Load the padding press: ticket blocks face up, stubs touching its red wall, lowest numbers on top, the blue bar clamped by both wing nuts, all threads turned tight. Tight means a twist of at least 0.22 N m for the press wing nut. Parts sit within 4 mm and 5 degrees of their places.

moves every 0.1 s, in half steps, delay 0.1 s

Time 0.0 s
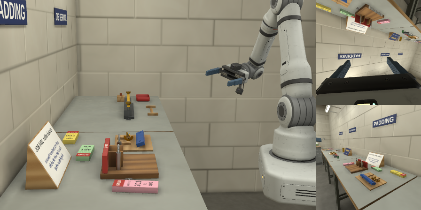C512 R561551628422510438562524426110e616476603

hold
B504500500
B513500500
B525500500
B536500500
B543500500
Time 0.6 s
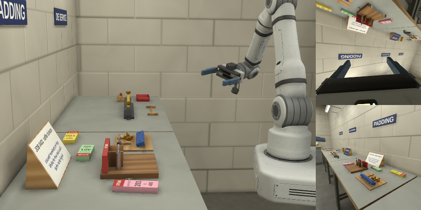C512 R554551629422509438562524425110e611476604

B544500500
B541500500
B533500500
B521500500
hold
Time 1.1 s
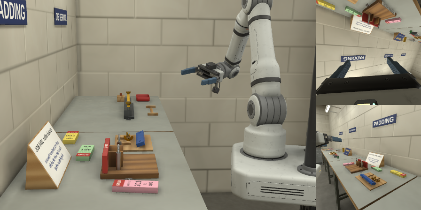C512 R535552633422510438562523426110e591476607

hold
hold
hold
hold
hold
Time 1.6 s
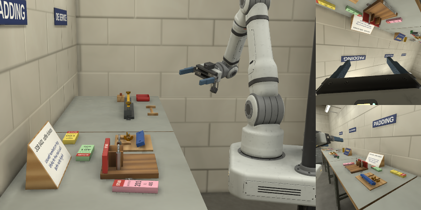C512 R534551633422510438562524426110e589476608

hold
hold
R496502498506496496500
R492508496514492491500
R480522493535478476500
R472532494552470465500
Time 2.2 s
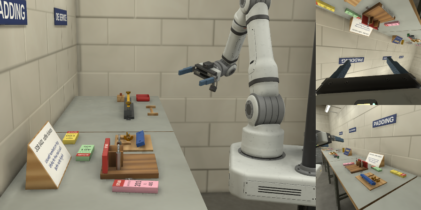C512 R533553633425517436566525430110e589475607

R476524495543476474500
R490510499519490489500
hold
hold
R494502498502498502500
